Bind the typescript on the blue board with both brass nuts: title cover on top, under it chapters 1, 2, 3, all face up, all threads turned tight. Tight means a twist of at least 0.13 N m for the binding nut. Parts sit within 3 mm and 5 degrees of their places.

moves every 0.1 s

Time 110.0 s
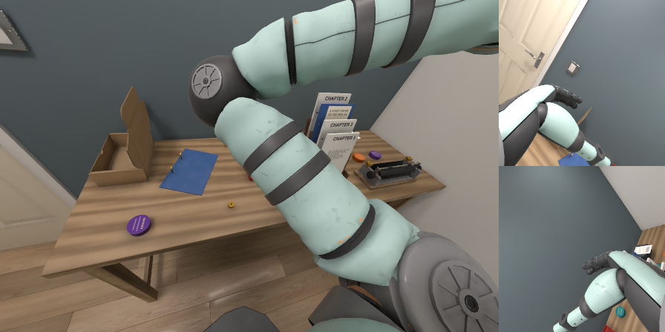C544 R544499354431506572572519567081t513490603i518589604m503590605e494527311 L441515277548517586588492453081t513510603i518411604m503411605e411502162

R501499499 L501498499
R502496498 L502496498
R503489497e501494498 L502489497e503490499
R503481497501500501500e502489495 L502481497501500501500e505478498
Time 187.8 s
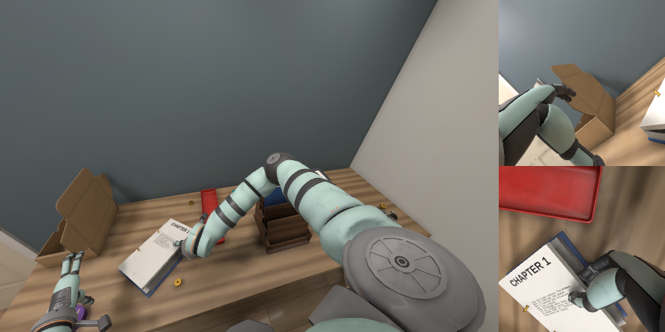C538 R443652326414538533534592482009t512528604i519550605m506550605e524573342 L393640298467577555540564434081t513525595i518396595m503396596e420628185

R505502496496499482500i501509500m499508500
R506502497497499485500i501509500m499508500
R506503496498499488500t501498500
R506505496499500493500i501502499m499502499
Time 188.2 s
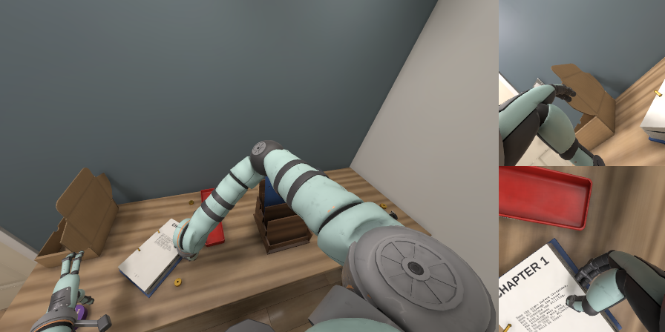C538 R445654325422555531551583479022t512523604i519557605m505558605e514563340 L393640298467577555540564435081t513525595i518396595m503396596e421628185

R507506496499500497500i501503500m499500500
R508503496i501504501m500498500
R509495495i500498501m500497500
R511486494500500501500
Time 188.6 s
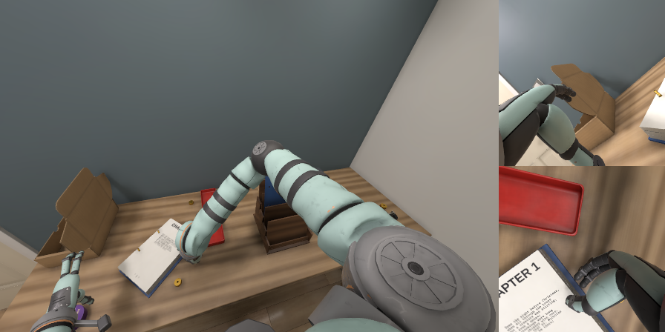C538 R449654323424557530553582479023t513523604i520559605m505557605e515563340 L393640298467577555540564434081t513526595i518396595m503396596e420628185

R511479494501499502500i500496500
R512481494502496505500
R513486495503493509500
R515490495504490512500
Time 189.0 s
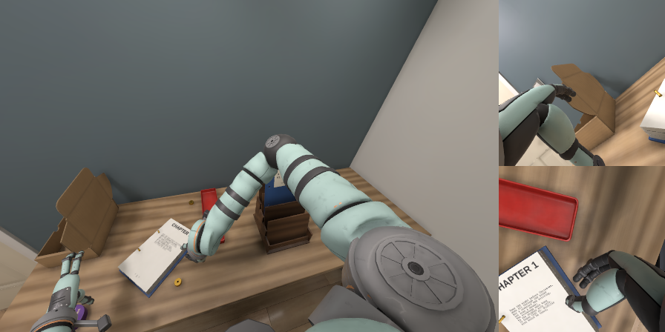C538 R454647321416548526546587486021t513523604i520556605m505556605e522560343 L393640298467577555540564435081t513525595i518396595m503396596e420628185

R518492495505489513500
R521493495505489514500
R523493495506488513500
R526492495508488512500
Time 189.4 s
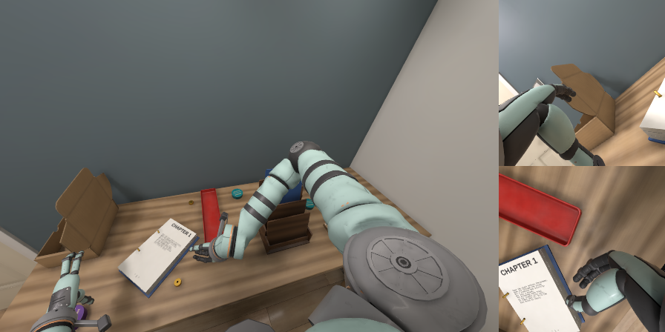C538 R462644318405529513530595500021t513523604i520556605m505556605e540565346 L393640298467577555540564434081t513525595i518396595m503396596e420628185

R529492495509488512500
R531491496509489512500
R534490498510489511500
R537489499512489510500
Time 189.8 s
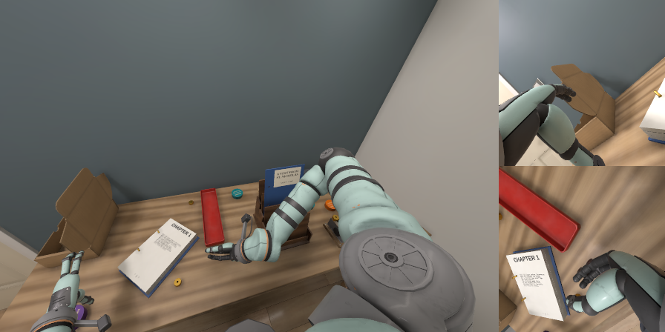C538 R476639317401512500512598518021t513523604i520556605m505556605e561568344 L393640298467577555540564434081t513525595i518396595m503396596e420628185

R540488499513489509500
R542488500513490509500
R544487501514490508500
R545487503514491507500
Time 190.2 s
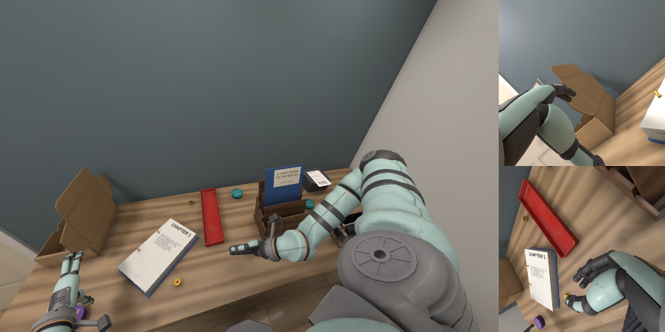C538 R495634317401502486496592538021t513523604i520556605m505556605e584563335 L393640298467577555540564434081t513526595i518396595m503396596e420628185

R545487505514492507500
R546487506515492506500
R548486508516493505500
R549486510516494505500
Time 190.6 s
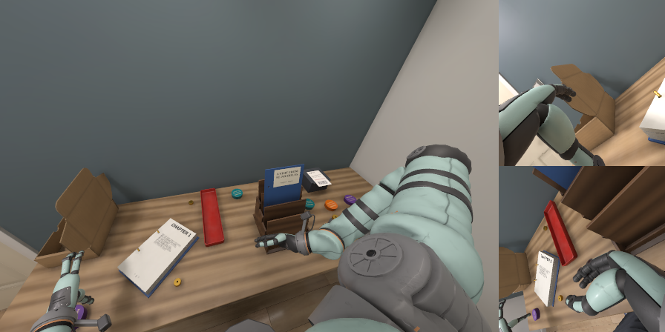C538 R513629320403498477486582555021t513523604i520556605m505556605e598551323 L393640298467577555540564434081t513525595i518396595m503396596e420628185

R549485512516494505500
R549485514515494504500
R549485516515495504500
R548485520516496504500
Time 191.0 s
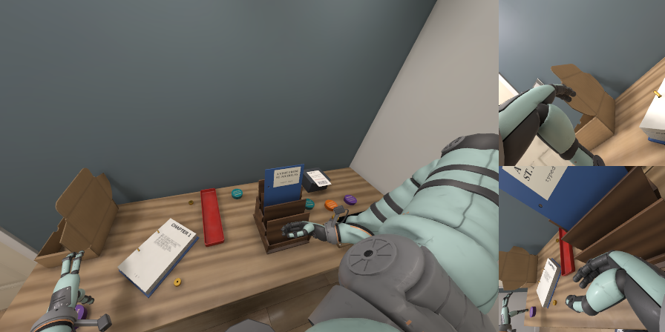C538 R534623326405499468476566571021t513523604i520556605m505556605e603541315 L393640298467577555540564434081t513525595i518396595m503396596e420628185

R547485523516497504500
R544485526515498503500
R542486529515498503500
R538486533514499503500
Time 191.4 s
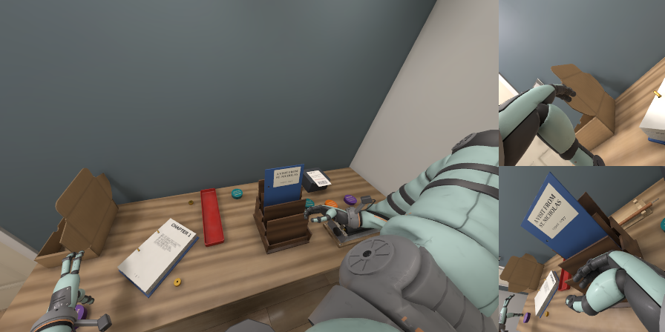C538 R556617339407504464469545584021t513523604i520556605m505556605e604538313 L393640298467577555540564434081t513526595i518396595m503396596e420628185

R535487537513500502500
R530488541513501502500
R524489545511502502500
R518491548509503502500
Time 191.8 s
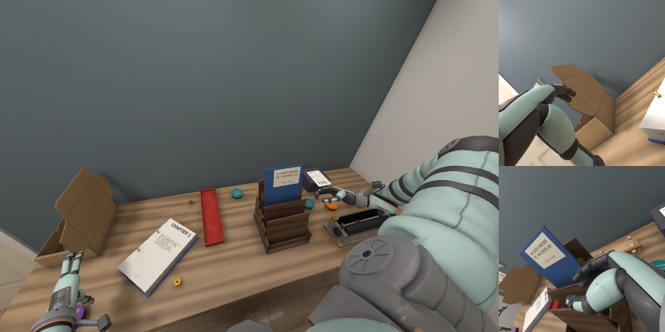C538 R569613358406508465469529590021t513523604i520556605m505556605e603542315 L392640298467577555540564434081t513525595i518396595m503396596e419628185

R512492549508503502500e491520516
R502494542506503501500
R492495533504503501500
R484496517
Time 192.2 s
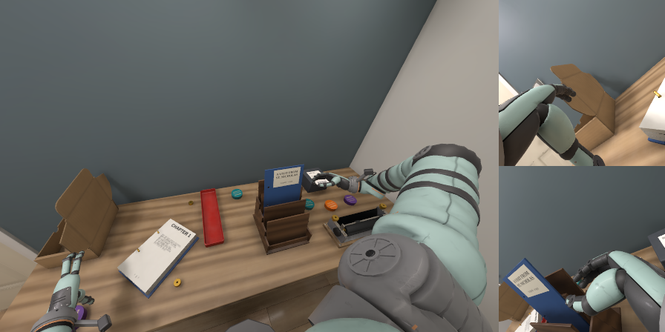C538 R569611374405509469471522593021t513523604i520556605m505556605e600550321 L392640298467577555540564434081t513526595i518396595m503396596e419628185

R479497503
R482498497501501500500
R488498496
R494498497
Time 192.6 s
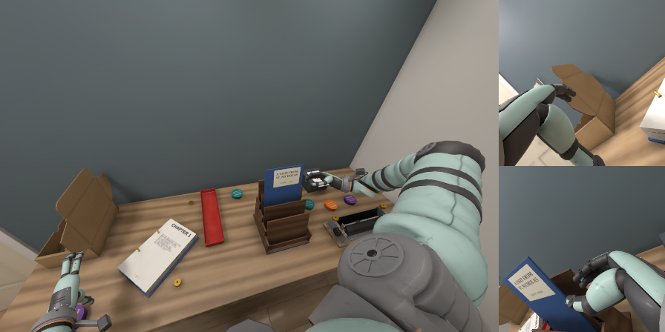C538 R563611374405509470472521594021t513523604i520556605m505556605e600548321 L392640298467577555540564434081t513525595i518396595m503396596e420628185

R498498499
hold
R499498499
hold
R496498497
